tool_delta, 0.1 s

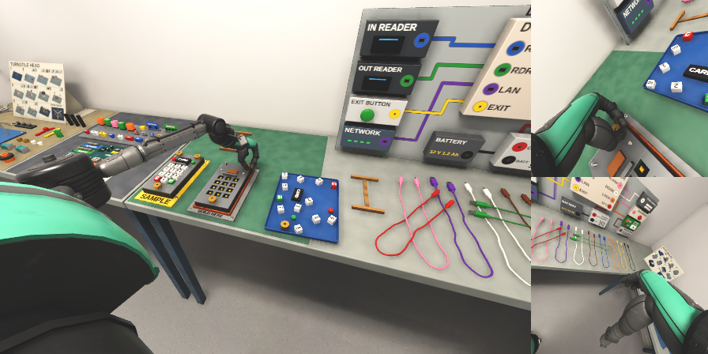R 478 144 -78, -1 100 0, 79 1 61, 96, tips 15 -12 123, 21 106 124, 4 106 125, -13 107 122, -28 104 102. L -71 459 612, 2 100 0, -65 1 -76, 3, tips 14 -39 122, 22 -52 122, 8 -62 125, -10 -43 56, -22 -42 51. Base. Camera 505, -2 64 77, 100 3 0

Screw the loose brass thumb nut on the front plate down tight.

R503500499500500500500 L491500501500500499497t493480490i499506498m497515493r500500500l500500500 B500500500
